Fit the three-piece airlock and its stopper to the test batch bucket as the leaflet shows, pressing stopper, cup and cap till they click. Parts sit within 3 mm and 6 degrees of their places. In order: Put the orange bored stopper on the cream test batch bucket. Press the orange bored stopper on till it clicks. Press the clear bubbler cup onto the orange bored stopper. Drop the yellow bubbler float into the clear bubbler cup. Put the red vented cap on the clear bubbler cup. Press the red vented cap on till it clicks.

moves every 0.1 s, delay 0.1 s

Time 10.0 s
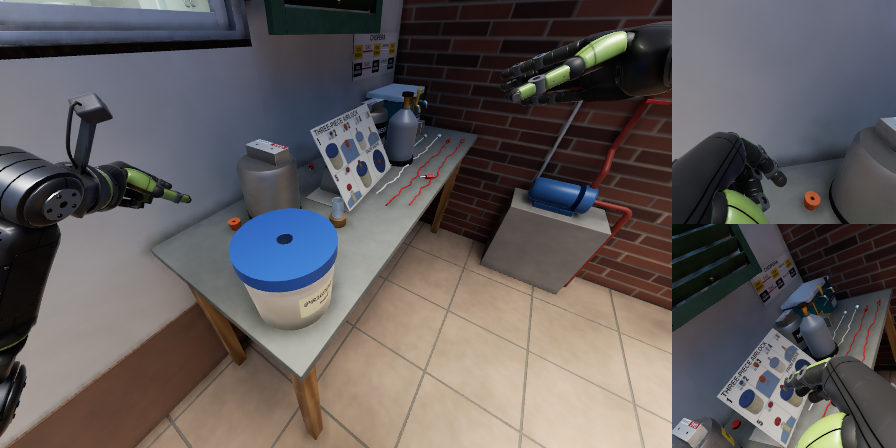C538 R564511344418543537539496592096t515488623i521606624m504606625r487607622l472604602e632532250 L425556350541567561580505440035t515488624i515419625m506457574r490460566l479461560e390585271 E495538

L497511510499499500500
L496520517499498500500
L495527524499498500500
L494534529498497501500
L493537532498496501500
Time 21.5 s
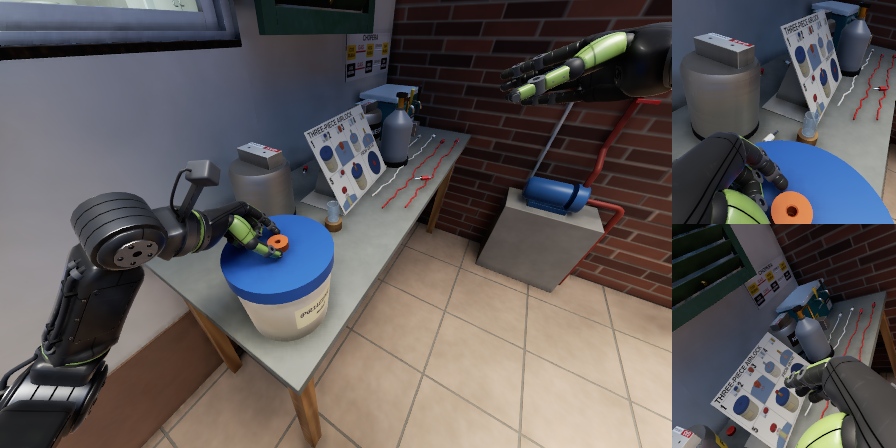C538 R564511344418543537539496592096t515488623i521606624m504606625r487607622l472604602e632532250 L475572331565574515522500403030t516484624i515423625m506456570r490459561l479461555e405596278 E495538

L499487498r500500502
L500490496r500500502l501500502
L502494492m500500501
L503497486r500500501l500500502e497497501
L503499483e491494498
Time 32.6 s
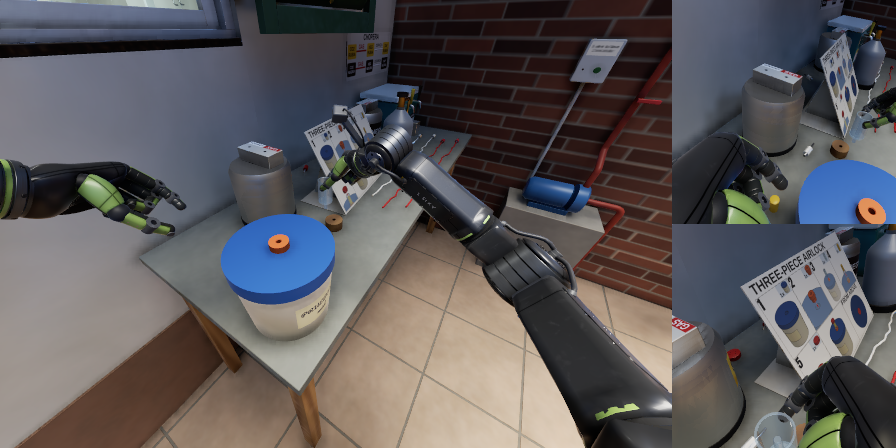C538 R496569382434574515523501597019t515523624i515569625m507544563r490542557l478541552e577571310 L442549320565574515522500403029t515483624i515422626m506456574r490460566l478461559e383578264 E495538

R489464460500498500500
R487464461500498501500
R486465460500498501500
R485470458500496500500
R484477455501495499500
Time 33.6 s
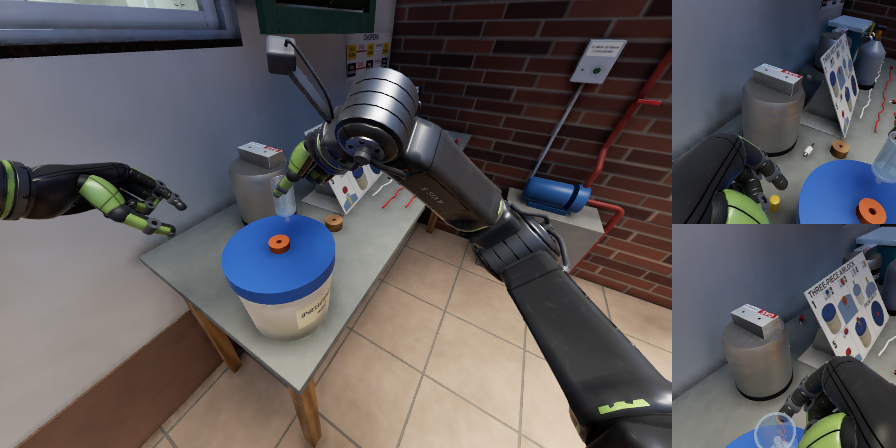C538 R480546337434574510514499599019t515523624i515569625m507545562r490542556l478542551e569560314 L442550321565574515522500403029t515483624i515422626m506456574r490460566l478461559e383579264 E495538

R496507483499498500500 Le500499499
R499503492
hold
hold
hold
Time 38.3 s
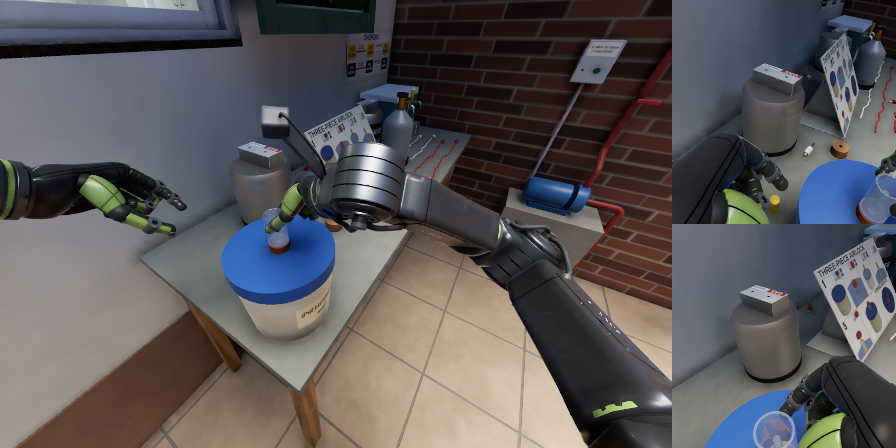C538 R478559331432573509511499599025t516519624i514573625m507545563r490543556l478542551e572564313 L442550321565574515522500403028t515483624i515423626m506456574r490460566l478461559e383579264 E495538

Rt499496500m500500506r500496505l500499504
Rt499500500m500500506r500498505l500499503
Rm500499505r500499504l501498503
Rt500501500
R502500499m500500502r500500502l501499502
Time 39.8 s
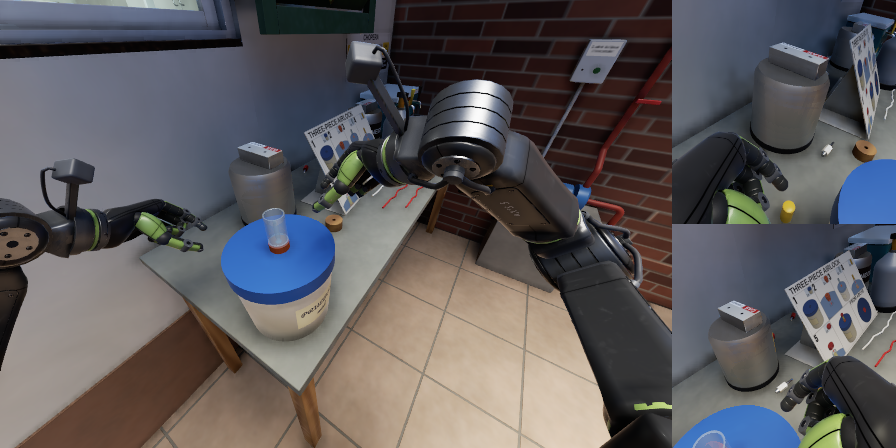C538 R500546332432573509512499599034t515513624i515580625m507544574r490540566l479539560e588559308 L437574337568571520529500404028t515483624i515423626m506456574r490460566l478461559e387594255 E495538

R531488503 L498542525501496498500
R523491502 L499543524501496498500
R515494501 L500541523500497499500
R507497500501500500500 L500536521500497500500
R502499500 L500530518
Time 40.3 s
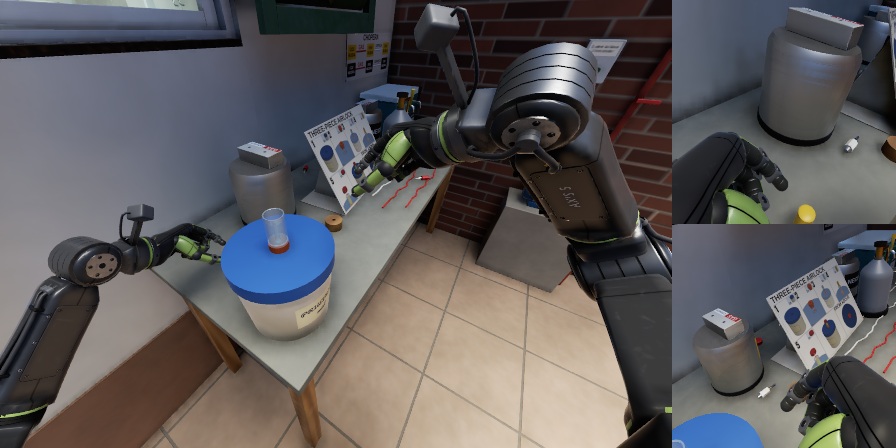C538 R513541334432573509512499599034t515513624i515580625m507544574r490540566l479539560e598559303 L436597350568569524534500406028t515483624i515423626m506456574r490460566l478461559e394605252 E495538

L500521513501498500500
L500513508
L501506503
hold
hold
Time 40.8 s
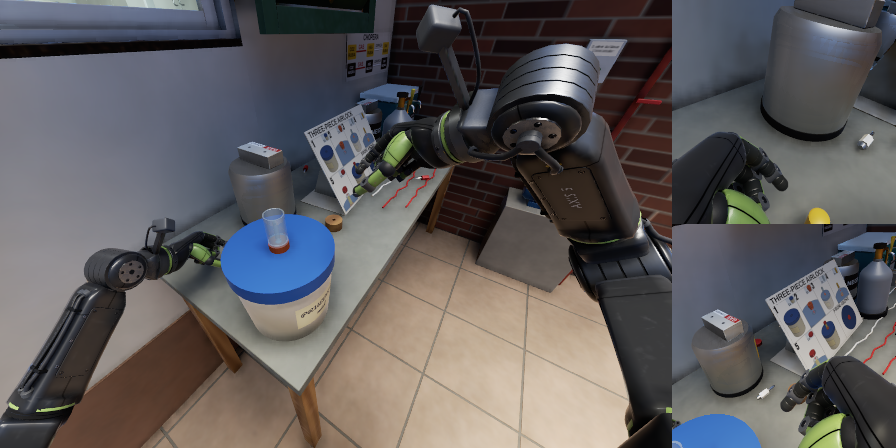C538 R513542334432573509512499599034t515513624i515580625m507544574r490540566l479539560e599559303 L436606356568569527536500407028t515483624i515423626m506456574r490460566l478461559e398608253 E495538

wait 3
L500498499
hold
L500498499
hold
hold
L505502501
L510505502
L515509503
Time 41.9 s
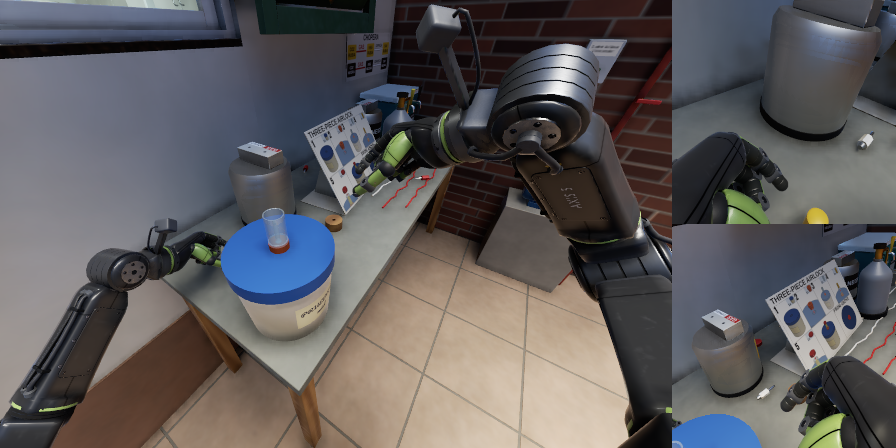C538 R513541334432573509512499599034t515513624i515580625m507544574r490540566l479539560e599559303 L437607356568569527536500407028t515483624i515423626m506456574r490460566l478461559e398609253 E495538

L518511504
L516511504
L510508503
L506505501
L504503500
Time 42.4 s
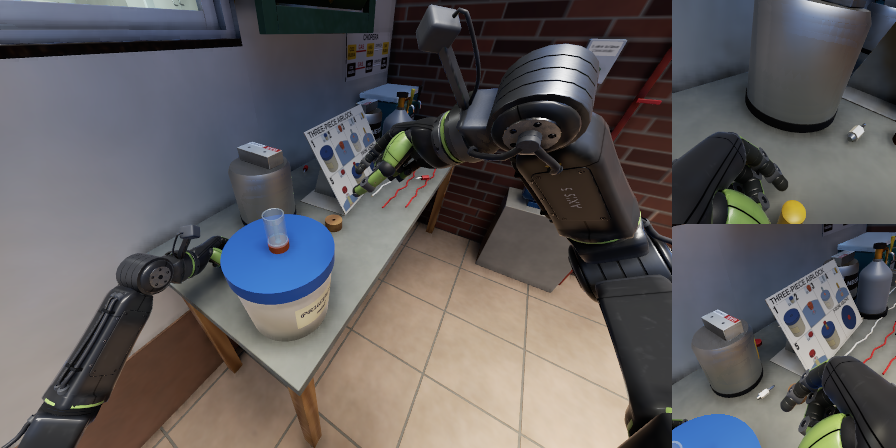C538 R513542334432573509512499599034t515513624i515580625m507544574r490540566l479539560e599559303 L444612358568569527536500407028t515483624i515423626m506456574r490460566l478461559e403612255 E495538

L502501500
hold
hold
Lt500495500i500506500
hold
Li500506500
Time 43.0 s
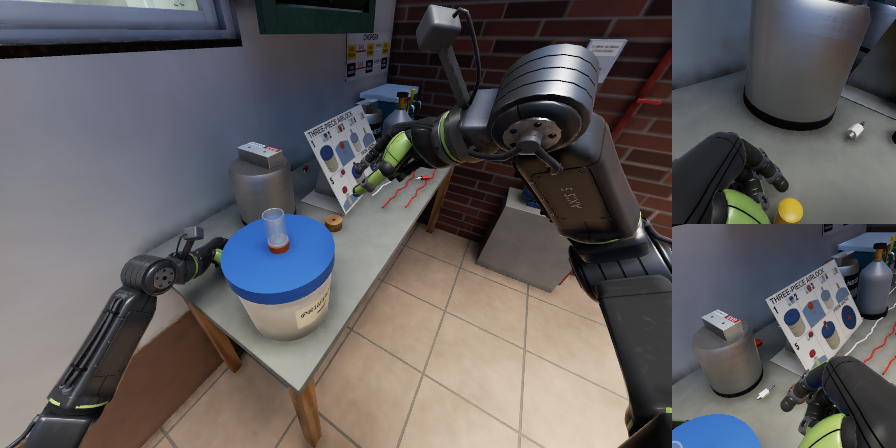C538 R513541334432573509512499599034t515513624i515580625m507544574r490540566l479539560e599559303 L445613359568569527536500407024t515480624i515426626m506456574r490460566l478461559e404612255 E495538

Lt500496500i500506500
Lt500496500i500506500
Lt500496500i500506500
Lt500495500i501506500
Lt500495500i501507500
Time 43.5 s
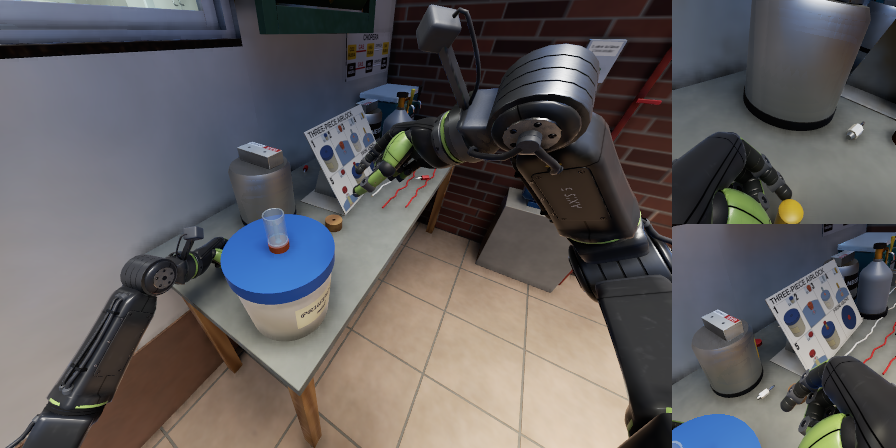C538 R513542334432573509512499599034t515513624i515580625m507544574r490540566l479539560e599559303 L445613359568569527536500407014t515474625i515435626m506456574r490460566l478461559e404612255 E495538

Lt500495500i501507500
Lt500497499i500504498
Lt501493498i501508497m500500498r500499499l501500499
Lt501488496i502511495m500500497r500500497l501500497
L501498499t501487497i502511497m500500497
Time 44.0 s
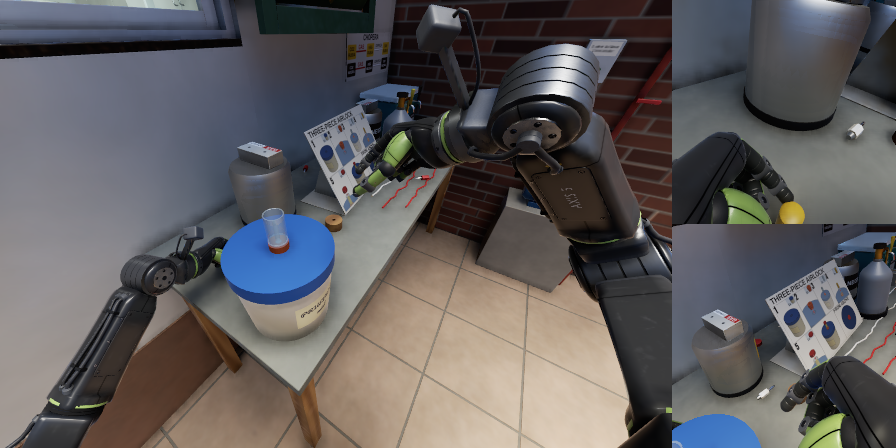C538 R513542334432573509512499599034t515513624i515580625m507544574r490540566l479539560e599559303 L445613359568569527536500407010t515473625i516439625m506456573r490460565l479461559e404612255 E495538

L501495499t501487497m500500497r500500497l501500497
L500488499i501511497m500500497r500500497l501499498
L498474498500501499500i501512496m500500497r500500497l501499498
L497460497500503499500t501489497m500500497r500500497l500500498
L496451495501505500500
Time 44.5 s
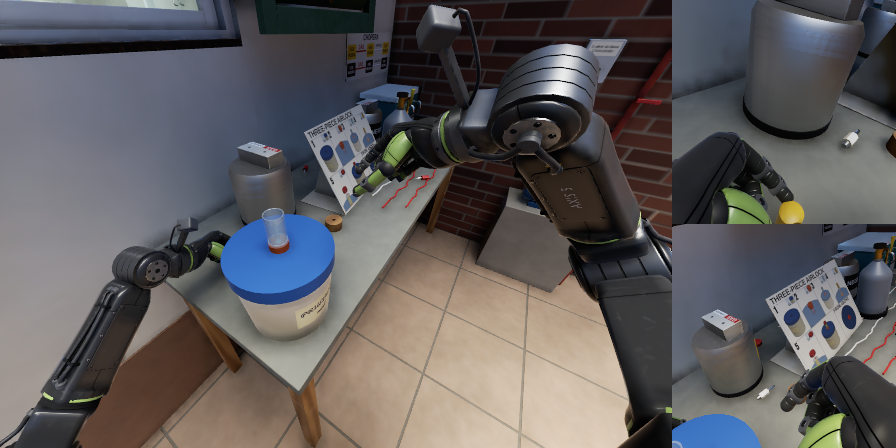C538 R513542334432573509512499599034t515513624i515580625m507544574r490540566l479539560e599559303 L445605358569568526535500406009t515471624i515439626m507456569r491460560l480460554e403611256 E495538

L495447493501506500500m500500497r500499497l500500498
L495447490501506500500
L496447489501506499500t501488497m500500497
L500447487501505499500m500500497r499499499l500499499
L505448486501504500500
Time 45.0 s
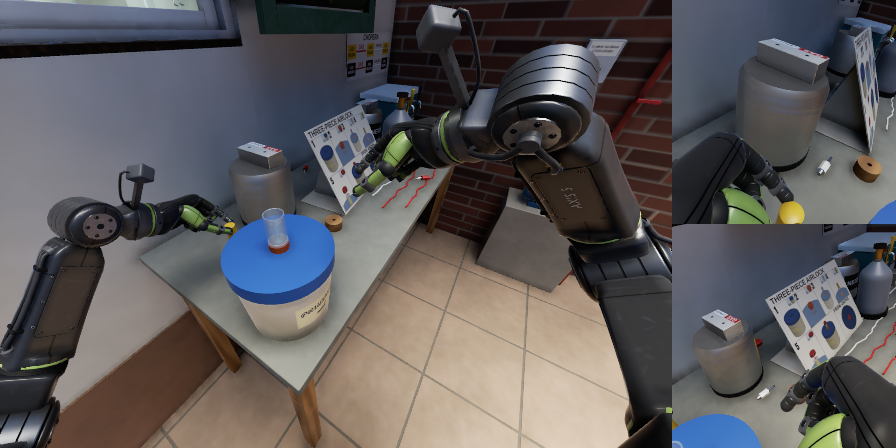C538 R513541334432573509512499599034t515513624i515580625m507544574r490540566l479539560e599559303 L442578354571567520526502403009t515472624i515439625m507456564r491459557l479460552e397599265 E495538

L514451483
L522454480500500500500m500499500r500498499l500499499
L528457478
L531461477499499499500
L536468476499499500500
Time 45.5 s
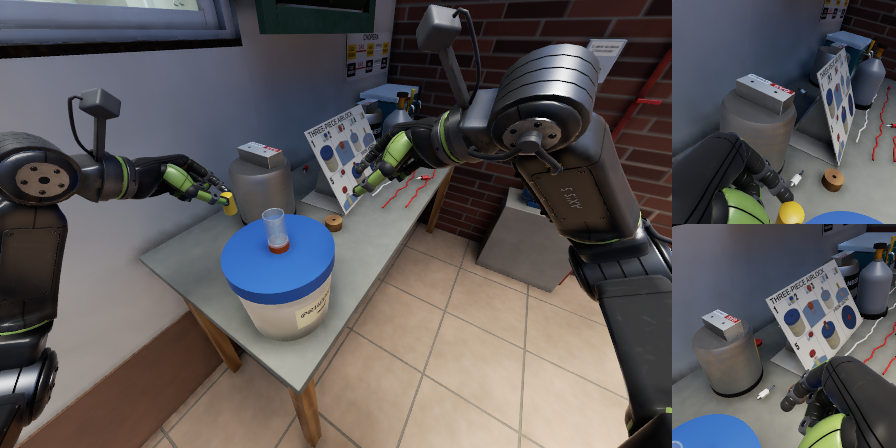C538 R513542334432573509512499599034t515513624i515580625m507544574r490540566l479539560e599559303 L453553343571567519524502403010t515472624i515439625m507455563r490457556l478458551e396587276 E495538

L540475475499498500500
L540482477499497500500e511477520
L535488481499498500500e504473513
L525496486499499500500e499479506
L516501490e499490502
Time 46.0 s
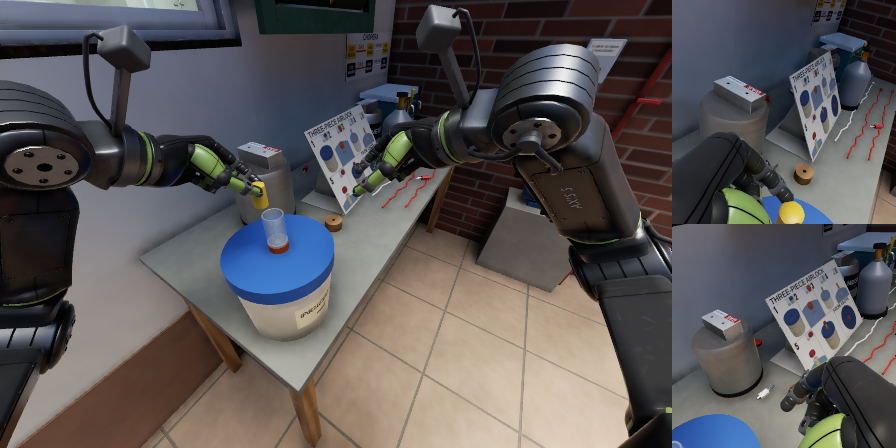C538 R513542334432573509512499599034t515513624i515580625m507544574r490540566l479539560e599559303 L472543332570568521529500404010t515472624i515439625m507455563r490457556l478458551e401574287 E495538

L507502495500500500500
L502500498500500500500
hold
hold
L500503500
L500506501
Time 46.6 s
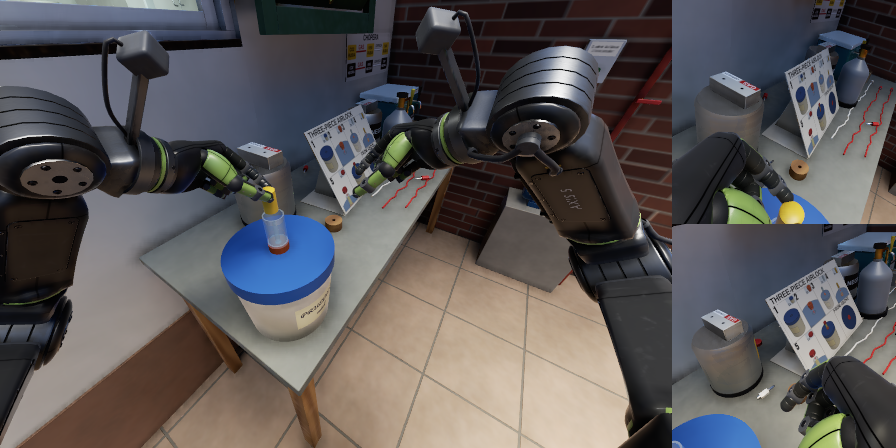C538 R513542334432573509512499599034t515513624i515580625m507544574r490540566l479539560e599559303 L475544331570568521529500404010t515472624i515439625m507455563r490457556l478458551e401572287 E495538

L500508501
L500509499
L500510498
L500512498
L500511499
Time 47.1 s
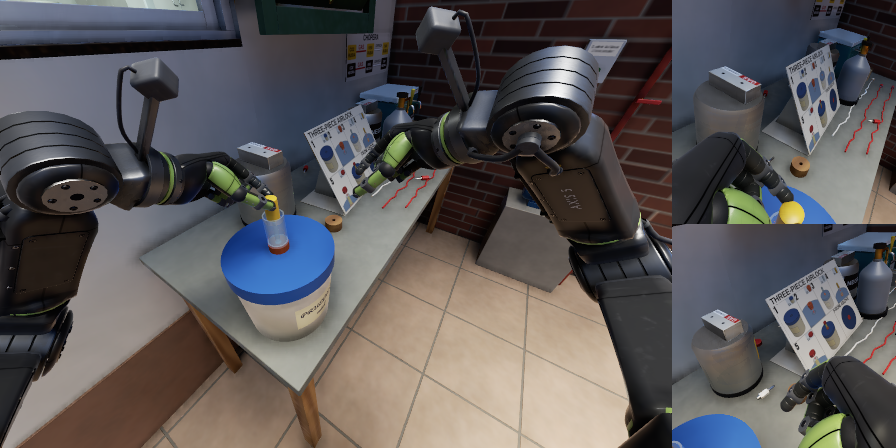C538 R513542334432573509512499599034t515513624i515580625m507544574r490540566l479539560e599559303 L475549331570568521529500404010t515472624i515439625m507455563r490457556l478458551e400575285 E495538

L500509499
hold
hold
hold
Lt500494499i501506499
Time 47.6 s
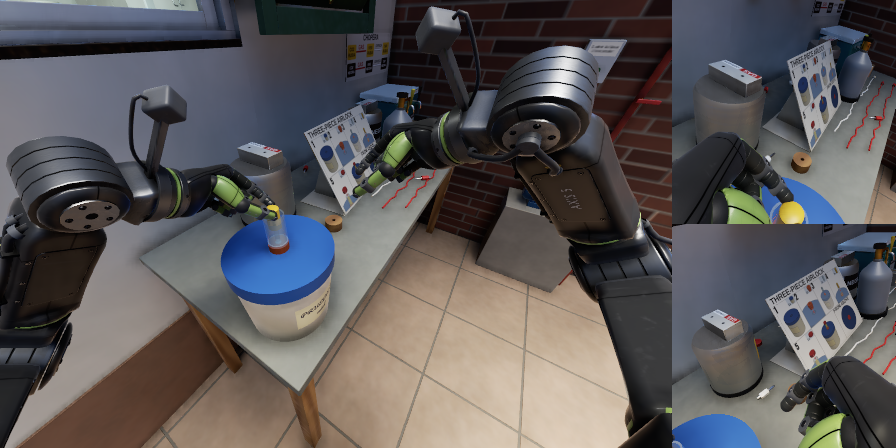C538 R513542334432573509512499599034t515513624i515580625m507544574r490540566l479539560e599559303 L475553331570568521529500404010t515472624i515439625m507455563r490457556l478458551e399579283 E495538

Lt500501500i500500501
Lt500502500i500498500
Lt500504500i500497499
Lt500510500i500488499m500500502r500501502l500501501
Lt500519499i500478499m500502506r500503503l500502505
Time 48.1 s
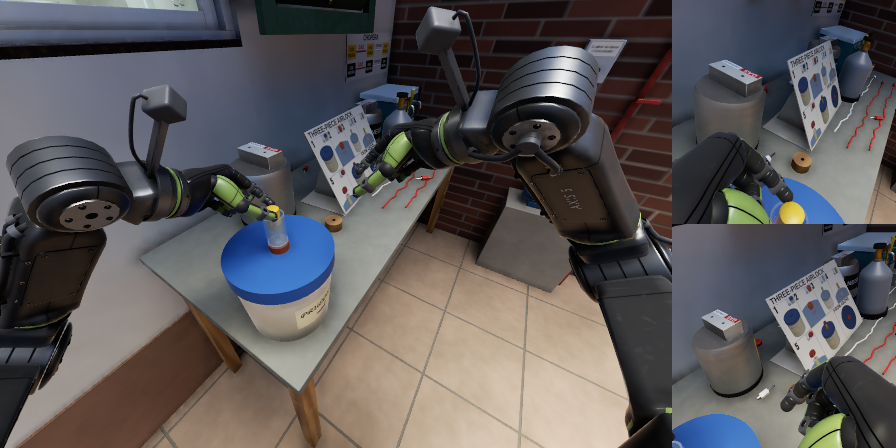C538 R513542334432573509512499599034t515513624i515580625m507544574r490540566l479539560e599559303 L475553331570568521529500404014t515474625i515437626m507455563r490457556l478458551e399578283 E495538

Lt500514500i500483500m500500506r500502506l500501504
Lm499500506r500501504l501502504
Lt500501500m499500505l501501504
Lm500501504r500500502l501501504
L498495499m500501503r500500502
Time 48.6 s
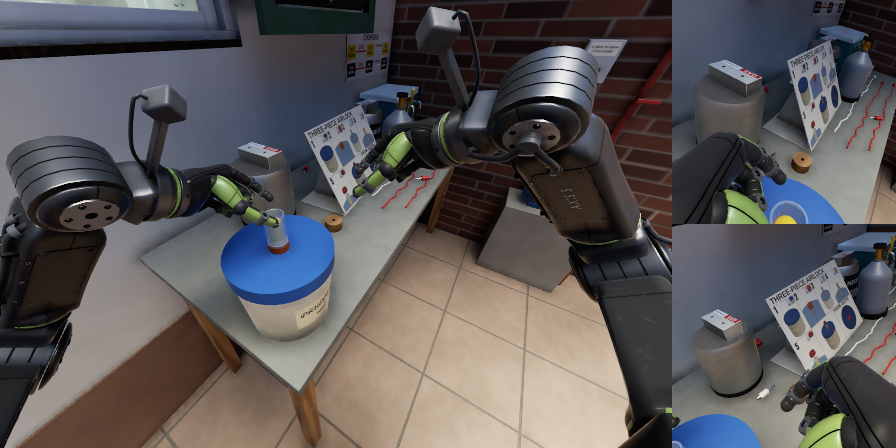C538 R513542334432573509512499599034t515513624i515580625m507544574r490540566l479539560e599559303 L475553331570568521529500404040t515491624i515417625m506456571r490460562l479461557e399578283 E495538

L493488499502499501500r500500502
L487481504507498503500m500500501r500500502
L483477513514496506500r500500502
L484479520520496510500r500500502
L487486523524496512500
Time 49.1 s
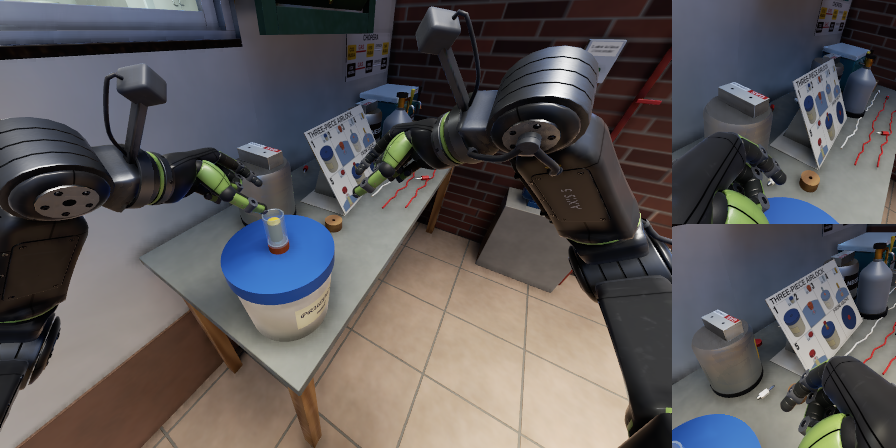C538 R513542334432573509512499599034t515513624i515580625m507544574r490540566l479539560e599559303 L470547334566568531532511406039t515490624i515417625m506457574r490460565l479461559e397575283 E495538

L490491522526497513500
L493496519526499515500
L494500517525502516500
L496504514524504516500
L497508512523506516500
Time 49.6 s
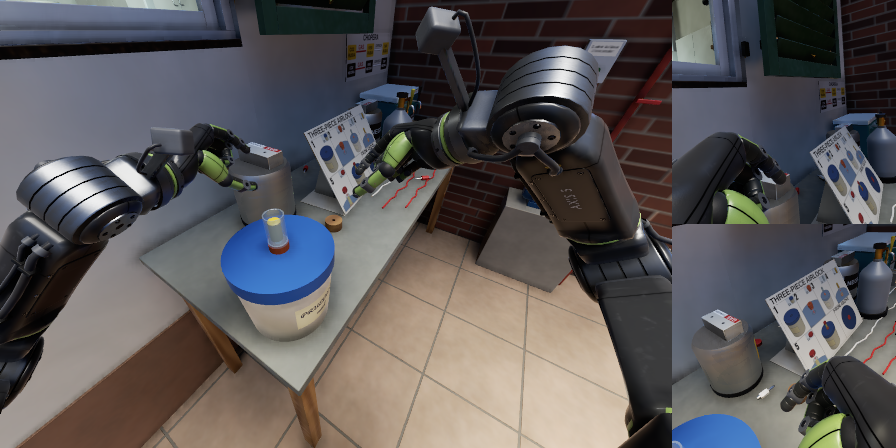C538 R513542334432573509512499599034t515513624i515580625m507544574r490540566l479539560e599559303 L464542347548562562524559423039t515490624i515417625m506457574r490460566l479461559e393579277 E495538

L497512510522508516500e485512474
L496515508521510517500
L495516505520511518500
L494516502519512518500
L494515500518514519500
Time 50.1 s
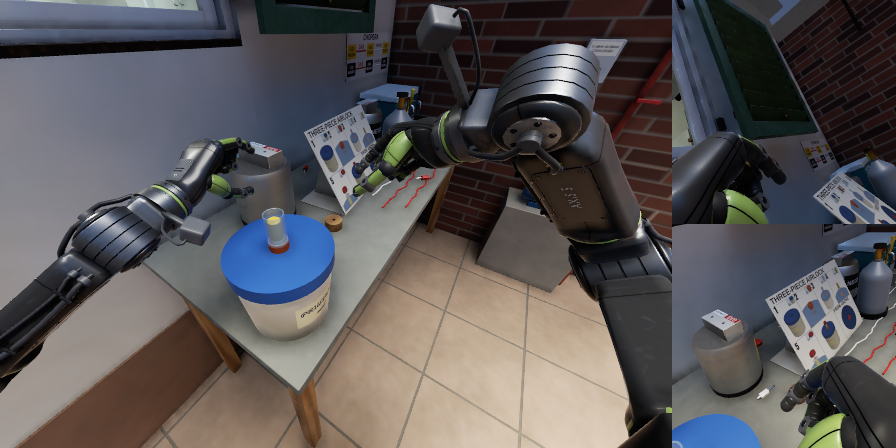C538 R513541334432573509512499599034t515513624i515580625m507544574r490540566l479539560e599559303 L462548353541547578490587452039t515490624i515417625m506457574r490460566l479461559e385584264 E495538

L494513497516514520500
L493509495515514520500
L492506494514514521500
L490504492513513522500
L489504491512513523500
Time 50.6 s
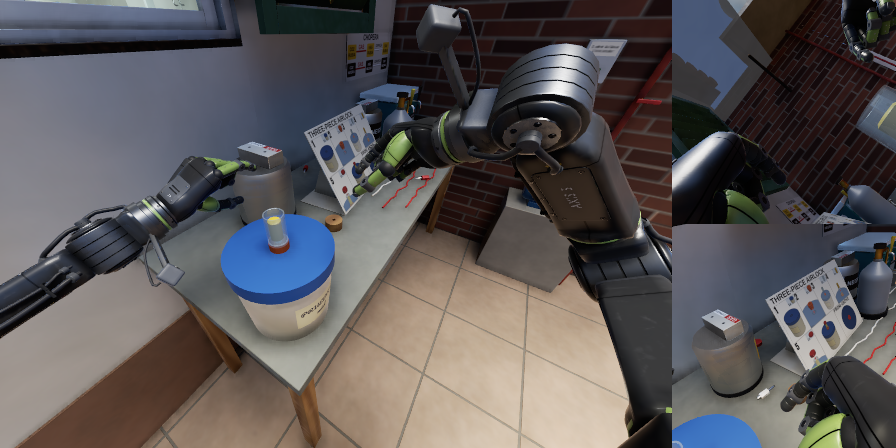C538 R513541334432573509512499599034t515513624i515580625m507544574r490540566l479539560e599559303 L458555353545540580448585487039t515490624i515417625m506457574r490460566l479461559e376569255 E495538

L488504490510512524500
L487505490508511525500
L485505489507511526500
L483505488505510527500
L482505487504509528500
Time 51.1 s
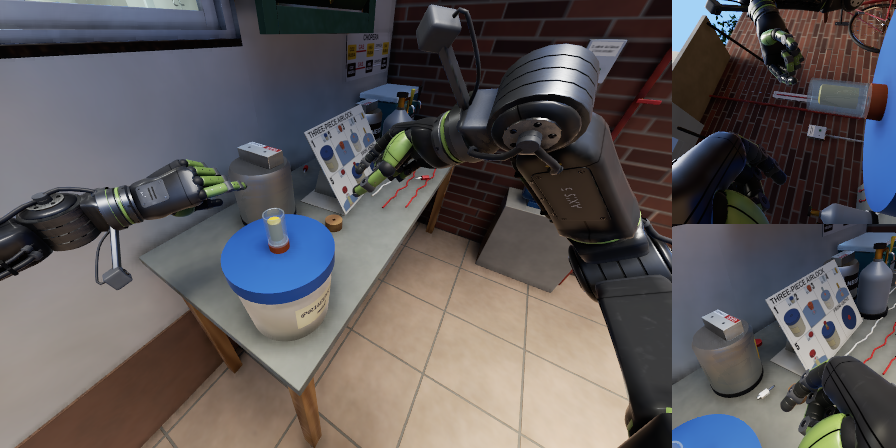C538 R513541334432573509512499599034t515513624i515580625m507544574r490540566l479539560e599559303 L450558348543544579417553516039t515490624i515417625m506457574r490460566l479461559e372550251 E495538

L481505487504509528500
L480504486504508529500
L482504485503507529500
L483503484502507528500
L485502483502507528500
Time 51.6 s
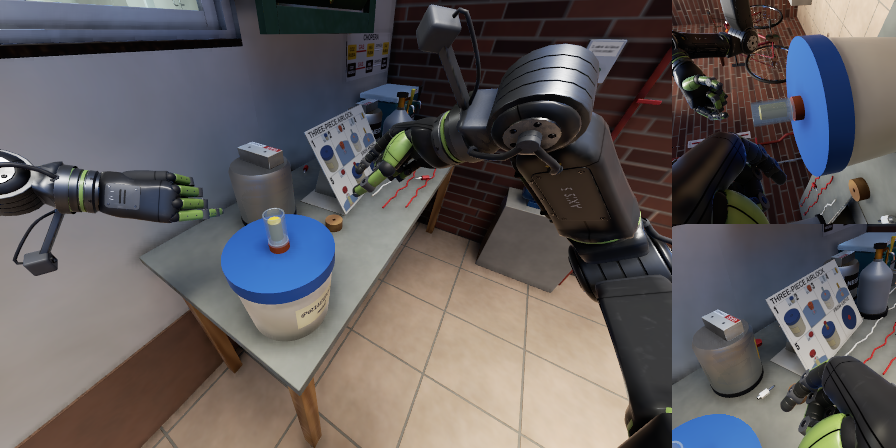C538 R513541334432573509512499599034t515513624i515580625m507544574r490540566l479539560e599559303 L439561341528557577405503532039t515490624i515417625m506457574r490460566l479461559e372542247 E495538

L486503483502507528500
L487504484502507529500
L489505485501507529500
L490505485501507529500
L490506486501507528500
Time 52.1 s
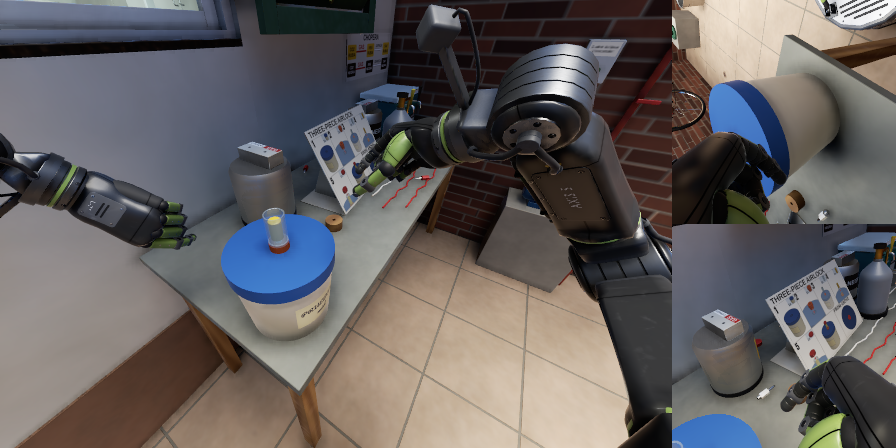C538 R513541334432573509512499599034t515513624i515580625m507544574r490540566l479539560e599559303 L430565332506563577422454543039t515490624i515417625m506457574r490460566l479461559e373536246 E495538

L490507487500507528500
L491508488500506529500
L492508489500506529500
L492507489500507528500
L492507491500507528500
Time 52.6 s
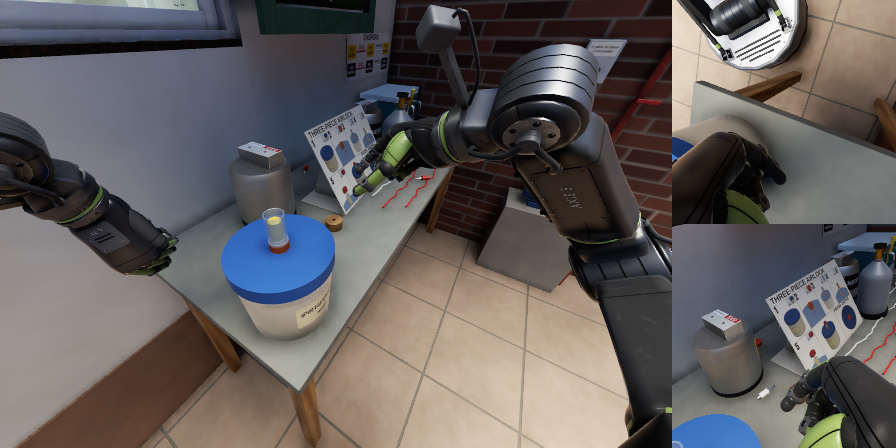C538 R513542334432573509512499599034t515513624i515580625m507544574r490540566l479539560e599559303 L423569326482558579463422549039t515490624i515417625m506457574r490460566l479461559e375531250 E495538

L493507492500507528500e510486514
L494505493500507526500e510486513
L496503494500507523500
L498503495500506519500
L500502497501504513500
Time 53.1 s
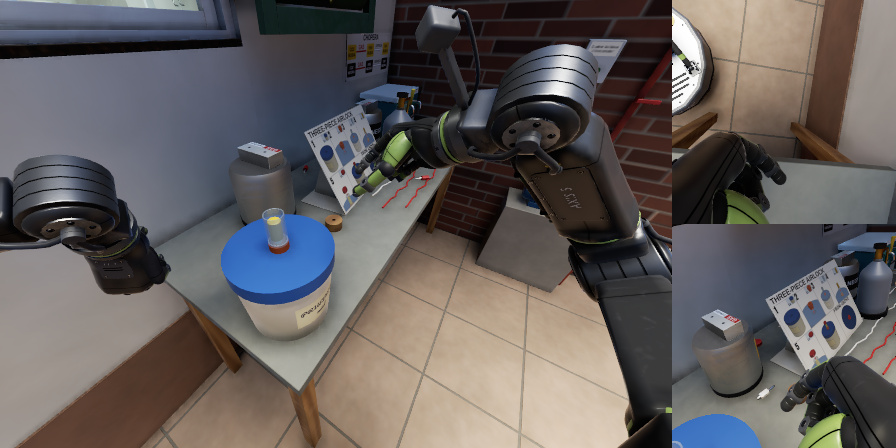C538 R513542334432573509512499599034t515513624i515580625m507544574r490540566l479539560e599559303 L419572323467545583511415551039t515490624i515417625m506457574r490460566l479461559e380525257 E495538

L500501498501502508500
hold
hold
hold
R501497499 L501497499
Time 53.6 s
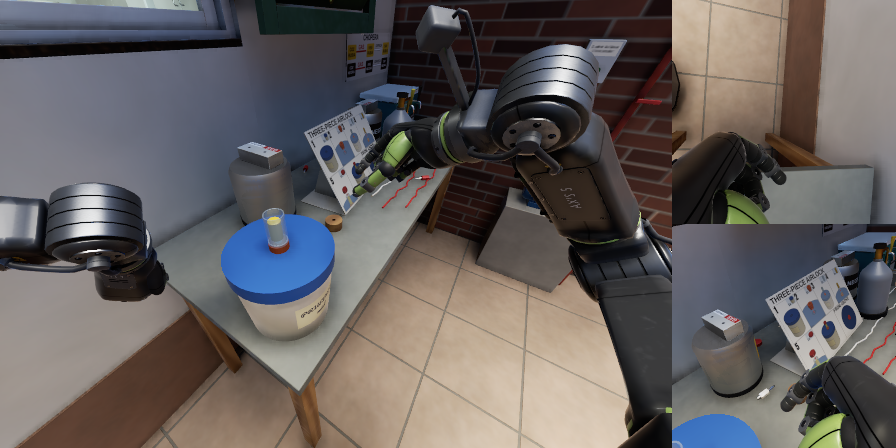C538 R513542334432573509512499599034t515513624i515580625m507544574r490540566l479539560e599559303 L418573322465540585524416549039t515490624i515417625m506457574r490460566l479461559e382524260 E495538

R501493499e500493500 L501493499e500493499
R500487499e500487500 L500487499e500486500
R500481499e500481500 L500481499e500480500
R500476499e499478501 L500476499e500478500
R501472499e498474502 L501472499e500477499
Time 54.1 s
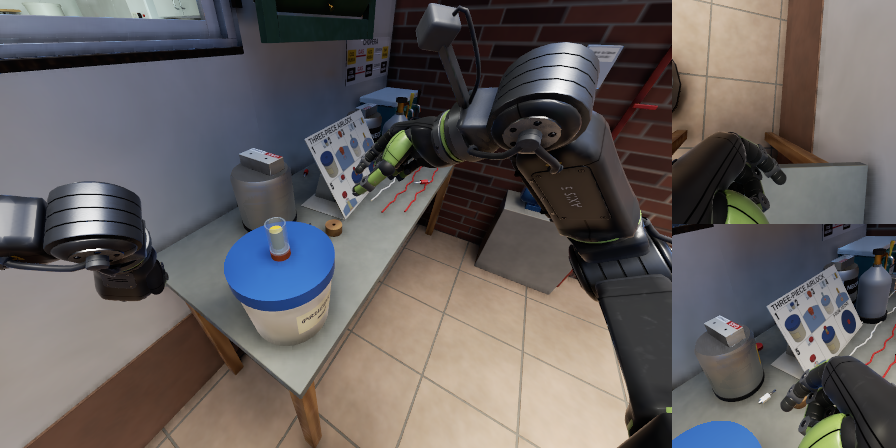C538 R513541334432573509512499599034t515513624i515580625m507544574r490540566l479539560e599560303 L418573322465540585524416549039t515490624i515417625m506457574r490460566l479461559e382524259 E495538

R501474498e499476501 L501474499e500478499
R501480498e500480500 L501479499e500481500
R500482499e500483500 L500482499e500482500
R500480499e499481500 L500480499e500481500
R500479499e499480500 L500478499e500480500
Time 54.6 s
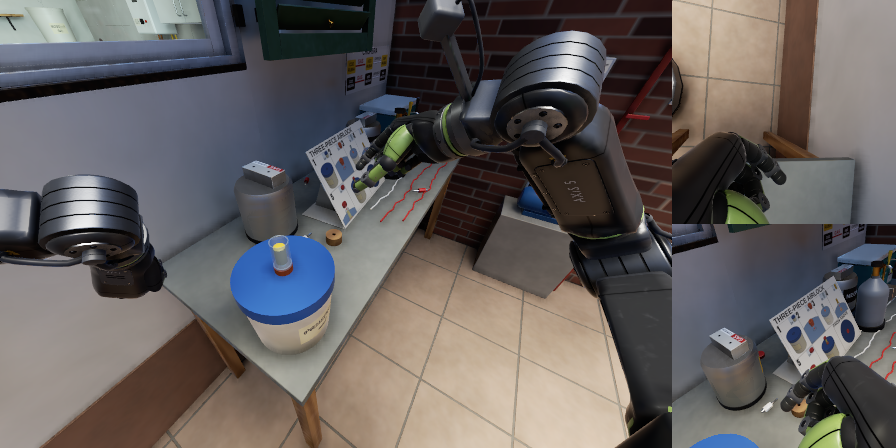C538 R512540334432573509512499599034t515513624i515580625m507544574r490540566l479539560e598559303 L418571322465540585524416549039t515490624i515417625m506457574r490460566l479461559e382524259 E495538

R501478499e500479500 L501478499e500480501
R501479499e500480500 L501479499e500480501
R501480498e500481500 L501480499e500480501
R501480498e500480500 L500480499e500480500
R501480499e500480500 L500480499e500480500
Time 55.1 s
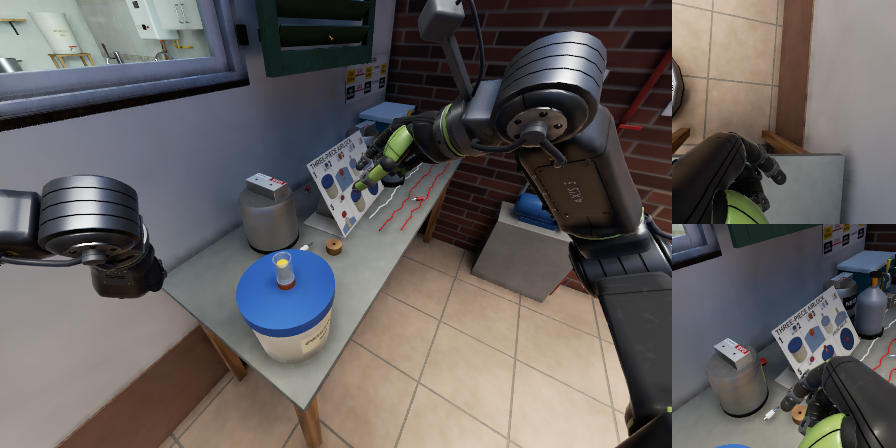C538 R513540333432573509512499599034t515513624i515580625m507544574r490540566l479539560e598559303 L419571322465540585524416549039t515490624i515417625m506457574r490460566l479461559e382524259 E495538

R500479499e500480500 L501479498e500480500
R500481499e500482500 L501481498e500481501
R501485499e501484499 L500484499e500482502
R501491498e501490499 L500491499e500488502
hold
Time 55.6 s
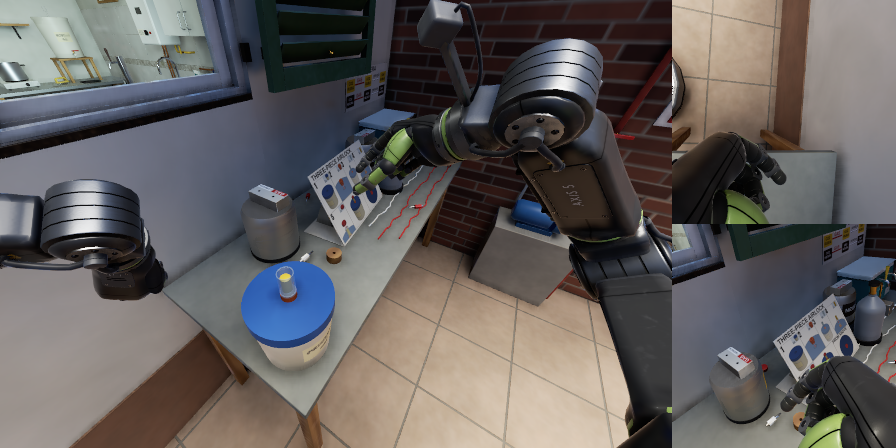C538 R513541334432573509512499599034t515513624i515580625m507544574r490540566l479539560e599559303 L418572322465540585524416549039t515490624i515417625m506457574r490460566l479461559e382524259 E495538

hold
R500498499500500500500
hold
hold
R501499499 B501498500
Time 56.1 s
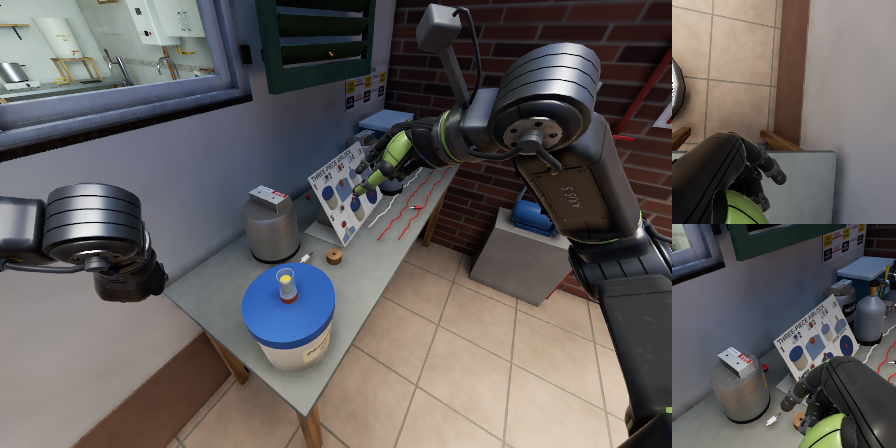C538 R513541333432573509512499599034t515513624i515580625m507544574r490540566l479539560e599559303 L419573322465540585524416549039t515490624i515417625m506457574r490460566l479461559e382523259 E495538

B504492502
B509482505
B515472507
B520463509
B524455511
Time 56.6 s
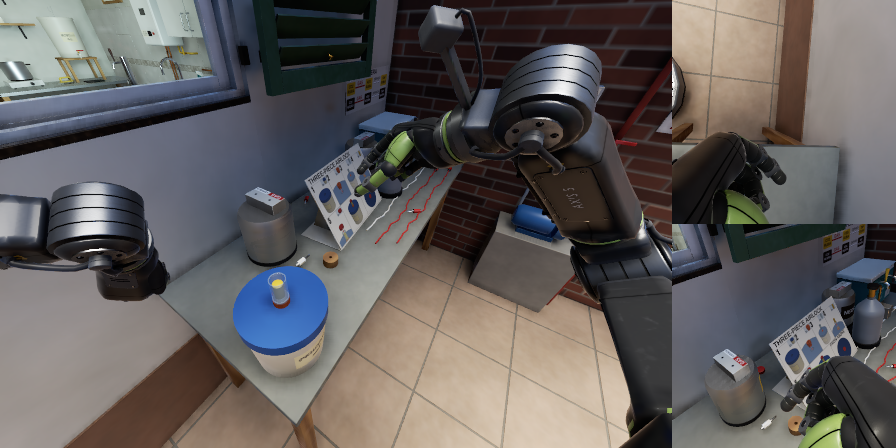C538 R514541334433573509512499599034t515513624i515580625m507544574r490540566l479539560e600559302 L420573322465540585524416549039t515490624i515417625m506457574r490460566l479461559e382523260 E495538

B527449513
B529445515
B531443515
B532442515
B530443515
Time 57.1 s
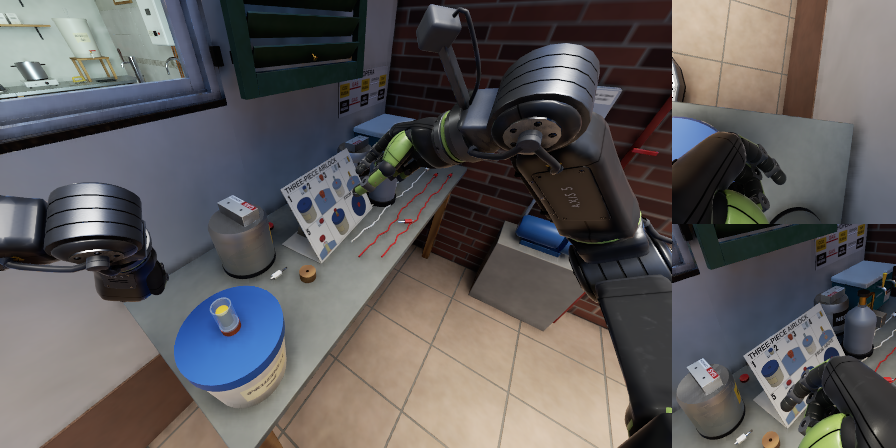C538 R513541334432573509512499599034t515513624i515580625m507544574r490540566l479539560e596559300 L418573322465540585524416549039t515490624i515417625m506457574r490460566l479461559e379523258 E495538

B529445514
B527449513
L500498498500501500500 B523456511
B520463510
L497500498500500500500 B515472507
